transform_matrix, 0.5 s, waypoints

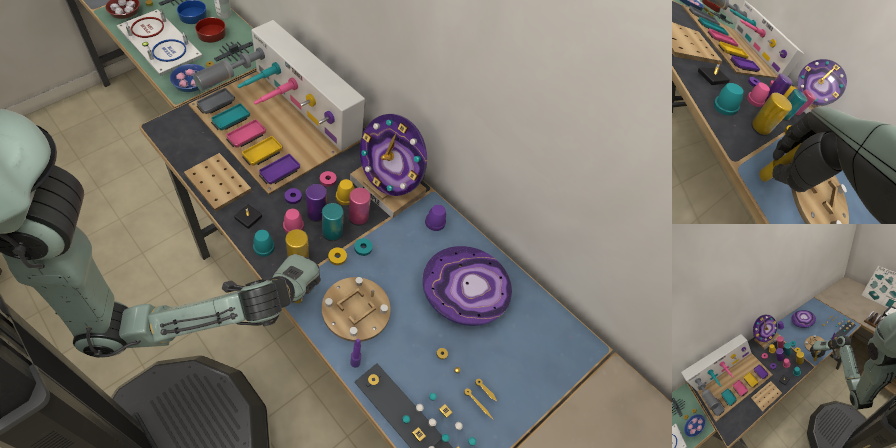R 446 -92 62, 11 4 -99, 91 39 12, 7, tips 19 44 148, 31 68 150, 8 71 151, -13 49 78. Base. Camera 132 -614 1210, 36 44 -82, 78 -62 1
matrix: -0.396 0.912 0.109 0.446 0.918 0.394 0.044 -0.092 -0.003 0.118 -0.993 0.062; gripper: 0.007; thumb: 0.019 0.044 0.148; index: 0.031 0.068 0.150; middle: 0.008 0.071 0.151; ring: -0.013 0.049 0.078
base: 0.000 0.000 0.000

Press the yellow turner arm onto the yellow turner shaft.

matrix: -0.457 0.878 0.142 0.468 0.886 0.464 -0.019 -0.086 -0.082 0.117 -0.990 0.109; gripper: 0.000; thumb: 0.022 0.066 0.140; index: 0.029 0.057 0.146; middle: 0.007 0.057 0.144; ring: -0.013 0.050 0.071
